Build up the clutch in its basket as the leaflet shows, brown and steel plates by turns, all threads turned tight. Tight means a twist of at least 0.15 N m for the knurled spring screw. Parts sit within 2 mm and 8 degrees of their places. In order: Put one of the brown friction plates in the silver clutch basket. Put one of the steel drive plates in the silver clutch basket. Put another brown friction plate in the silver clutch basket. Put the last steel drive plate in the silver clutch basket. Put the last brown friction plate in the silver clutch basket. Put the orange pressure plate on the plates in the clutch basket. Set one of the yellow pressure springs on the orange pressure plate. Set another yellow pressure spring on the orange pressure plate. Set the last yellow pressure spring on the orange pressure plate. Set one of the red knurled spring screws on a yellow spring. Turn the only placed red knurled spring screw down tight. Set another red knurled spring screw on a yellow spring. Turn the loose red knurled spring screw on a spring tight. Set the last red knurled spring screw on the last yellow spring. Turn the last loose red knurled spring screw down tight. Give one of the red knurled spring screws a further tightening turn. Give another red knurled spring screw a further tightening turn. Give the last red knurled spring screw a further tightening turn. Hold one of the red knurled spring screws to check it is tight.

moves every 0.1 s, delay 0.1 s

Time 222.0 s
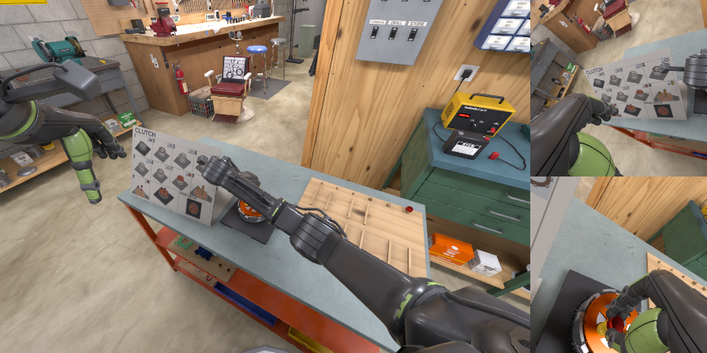C542 R485632372500600501572500570012t514533623i524557626m507564626r490543556l478541551e528594307 L433555315500600500522500403096t515512623i521394624m504394625r487393622l472396602e378539255

R501500497499517500500
R501500497499506501500
hold
hold
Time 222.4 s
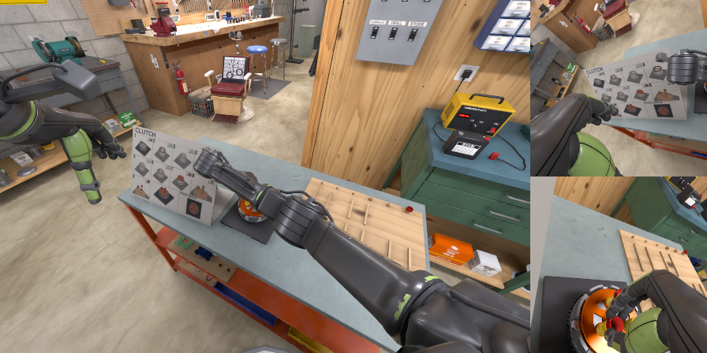C542 R485632373501600501589499546012t515533624i524557626m506564626r490543556l478541551e520584309 L433555315500600500522500403096t515512623i521394624m504394625r487393622l472396602e378539255

R501500496499494500500t502513496i498492498m499490496
R500499497499486500500t500505499i499497499m500497499e519505505
R500499498499471501500t499499500i500501500m500501500e539505514
R500499497499458501500t499497500i500503499m500504500e554504517
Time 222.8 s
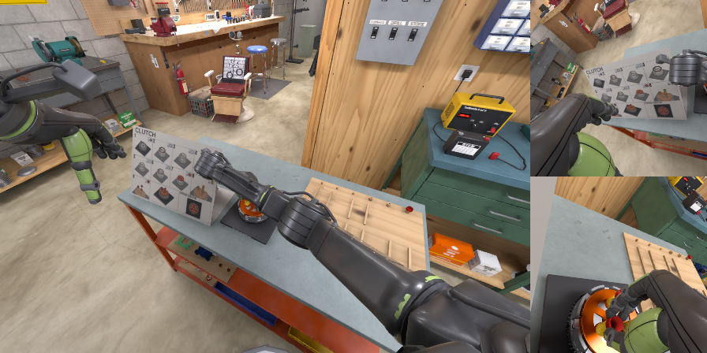C542 R486632372501600501585499553013t516533624i525558626m506563626r490543556l478541551e524586310 L433555315500600500522500403096t515512623i521394624m504394625r487393622l472396602e378539255

R500499496500450501500t499495500i500505500m500505500
R501499497500446500500
R501499497500444500500t500498500
R501498498500444500500i500504500m500499500r500498502l500499502
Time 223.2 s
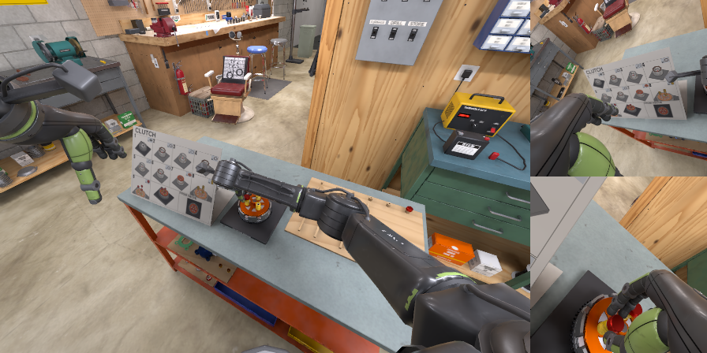C542 R485633372501600500530500595022t515529624i525563626m506569626r490543556l478541551e548589315 L433555315500600500522500403096t515512623i521394624m504394625r487393622l472396602e378539255

R502498499501446501500m500498499r500498506l500499503
R503497500501448501500t500499500i499503499r500500505
R503497501500451501500m500498499r500499503l501499505
R502497502500456501500r500500502
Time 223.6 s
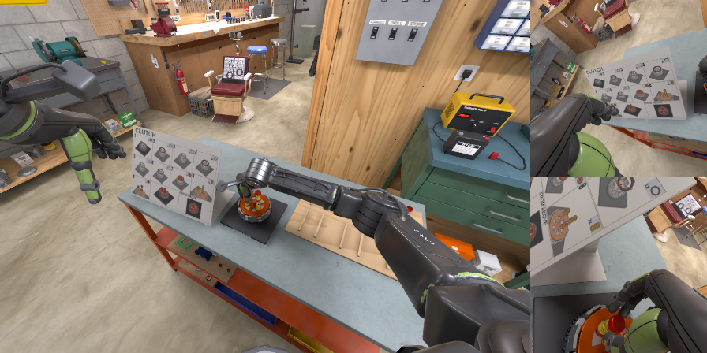C542 R485633371501600500452501588024t515528624i524566626m506568626r490541560l478540554e566587316 L433555315500600500522500403096t515512623i521394624m504394625r487393622l472396602e378539255

R501498503501460501500r500500502l501499504
R501498502501461501500r500500502l500500502
R502498501500460500500r500500502l500500502
R502498500500460500500r500500502
